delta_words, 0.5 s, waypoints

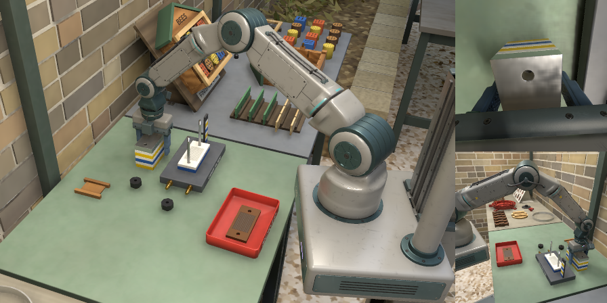R -185 914 1237, 0 100 0, 95 0 -30, 75. Base. Camera 944, 3 60 80, 100 -5 0

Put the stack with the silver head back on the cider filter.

R down 12 cw 1 B500500500
